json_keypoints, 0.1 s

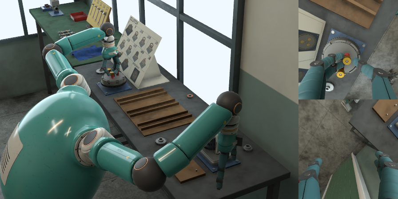R 429 -475 225, 0 1 -100, 65 76 1, 126, tips 0 -75 146, 12 74 147, -12 74 147. L 341 603 103, 0 0 -100, -90 -44 0, 19, tips 0 19 145, 12 -20 147, -12 -16 146. Base. Camera -112 -1413 1070, 27 83 -49, 94 -33 -4
{"right": {"points": [428.9, -476.1, 344.8, 381.7, -530.2, 224.1, 477.3, -419.7, 225.6], "thumb": [0.0, -74.9, 145.6], "index": [11.5, 73.7, 146.7], "middle": [-11.5, 73.7, 146.7]}, "left": {"points": [340.4, 603.1, 222.6, 323.3, 594.6, 102.5, 358.6, 611.9, 102.7], "thumb": [0.0, 18.7, 144.9], "index": [11.5, -19.7, 147.3], "middle": [-11.5, -15.8, 145.7]}, "base": [0.0, 0.0, 0.000]}

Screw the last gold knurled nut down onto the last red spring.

{"right": {"points": [429.1, -476.4, 345.0, 381.9, -530.4, 224.2, 477.5, -419.9, 225.8]}, "left": {"points": [340.6, 602.8, 222.6, 321.4, 593.3, 102.5, 360.8, 612.6, 102.7], "thumb": [0.0, 19.7, 145.2], "index": [11.5, -20.5, 146.5], "middle": [-11.5, -21.8, 146.7]}, "base": [0.1, -0.2, 0.000]}
